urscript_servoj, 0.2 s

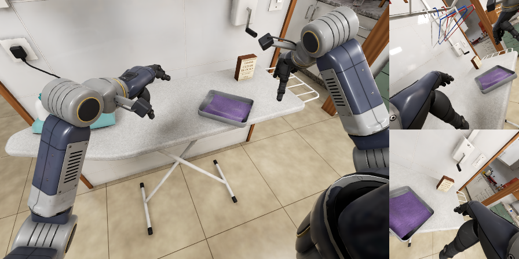R joints 68 74 -48 100 44 -102 37, 487 -443 1045, 6 -4 -100, 85 -53 7, 96, tips 15 -12 123, 21 102 125, 4 106 126, -13 107 122, -27 102 103. L joints 2 52 -32 101 33 -74 10, 539 -77 1058, 33 -39 -86, -66 56 -50, 96, tips 15 12 123, 21 -106 124, 4 -106 125, -13 -106 122, -28 -102 103. Torso joints 515. Camera 108 -29 1376, 64 -23 -73, -34 -94 0
servoj([1.1916, 1.2830, -0.8433, 1.7492, 0.7732, -1.7883, 0.6370]) # right
rq_move(0) # right
set_thumb([0.015, -0.012, 0.123]) # right
set_index([0.021, 0.102, 0.125]) # right
set_middle([0.004, 0.106, 0.126]) # right
set_ring([-0.013, 0.107, 0.122]) # right
set_little([-0.027, 0.102, 0.103]) # right
servoj([0.0350, 0.9070, -0.5514, 1.7616, 0.5746, -1.2860, 0.1727]) # left
rq_move(0) # left
set_thumb([0.015, 0.012, 0.123]) # left
set_index([0.021, -0.106, 0.124]) # left
set_middle([0.004, -0.106, 0.125]) # left
set_ring([-0.013, -0.106, 0.122]) # left
set_little([-0.028, -0.102, 0.103]) # left
set_torso([0.515])

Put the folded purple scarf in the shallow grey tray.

halt
